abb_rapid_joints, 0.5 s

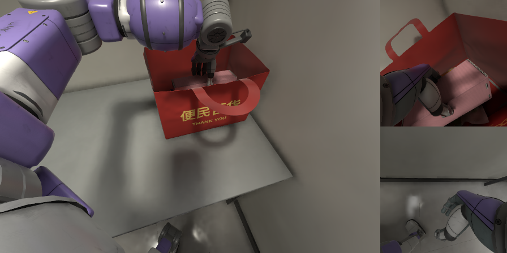R joints 2 46 -52 73 5 -20 140, 28 -304 437, -10 60 -80, 13 -78 -61, 45, tips 15 17 124, 21 77 125, 4 77 125, -13 77 122. L joints 120 46 -94 99 66 -90 99, 560 218 915, -16 -16 -97, -68 -70 22, 57, tips 14 -10 124, 21 -81 125, 4 -82 126, -12 -82 121. Torso joints 387. Base. Head 32 54. Camera 162 38 1256, 50 30 -81, 52 -85 0
T_ROB_R: MoveAbsJ [1.8,46.4,-52.0,72.6,5.3,-20.1,140.2], vmax, fine, tool0;
T_ROB_R: g_MoveTo 45.1;
T_ROB_R: Set_thumb [15.2,16.7,124.2];
T_ROB_R: Set_index [21.2,76.9,125.0];
T_ROB_R: Set_middle [4.2,76.8,125.3];
T_ROB_R: Set_ring [-12.6,77.3,121.5];
T_ROB_L: MoveAbsJ [119.6,46.2,-93.9,98.9,65.7,-89.9,99.3], vmax, fine, tool0;
T_ROB_L: g_MoveTo 56.5;
T_ROB_L: Set_thumb [14.5,-10.2,124.3];
T_ROB_L: Set_index [20.8,-81.4,125.2];
T_ROB_L: Set_middle [4.2,-82.1,125.7];
T_ROB_L: Set_ring [-12.2,-82.0,121.2];
Set_torso [387.4];
Set_base [0.0,0.0,0.0];
Set_head [31.6,54.4];

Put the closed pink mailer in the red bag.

T_ROB_R: MoveAbsJ [1.9,46.4,-52.1,72.5,5.3,-20.1,140.2], vmax, fine, tool0;
T_ROB_R: Set_thumb [15.3,16.8,124.2];
T_ROB_R: Set_middle [4.3,76.5,125.1];
T_ROB_R: Set_ring [-12.5,77.2,121.5];
T_ROB_L: MoveAbsJ [119.7,46.2,-93.6,98.9,65.8,-90.2,99.1], vmax, fine, tool0;
T_ROB_L: g_MoveTo 41.6;
T_ROB_L: Set_thumb [15.4,-41.2,118.3];
T_ROB_L: Set_index [20.6,-64.6,122.6];
T_ROB_L: Set_middle [4.4,-72.8,124.2];
T_ROB_L: Set_ring [-12.1,-77.3,120.8];
Set_base [-0.2,-0.1,0.0];
